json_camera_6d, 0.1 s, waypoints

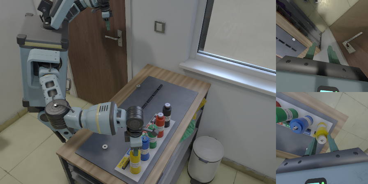R -12 260 1006, 0 77 64, 10 64 -76, 36. L -214 -470 1609, 8 76 64, -7 -64 77, 39. Base. Camera 1025, 0 -77 -64
{"right": {"position": [-0.012, 0.260, 1.006], "rotation": [0.995, -0.066, 0.080, 0.103, 0.637, -0.764], "gripper": 0.036}, "left": {"position": [-0.214, -0.470, 1.609], "rotation": [-0.994, 0.110, 0.000, -0.071, -0.639, 0.766], "gripper": 0.039}, "base": [0.000, 0.000, 0.000]}

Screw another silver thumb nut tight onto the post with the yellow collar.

{"right": {"position": [-0.012, 0.260, 1.006], "rotation": [0.712, -0.449, 0.540, 0.702, 0.457, -0.546], "gripper": 0.036}, "left": {"position": [-0.214, -0.469, 1.609], "rotation": [-0.994, 0.110, 0.000, -0.071, -0.639, 0.766], "gripper": 0.039}, "base": [0.000, 0.000, 0.000]}
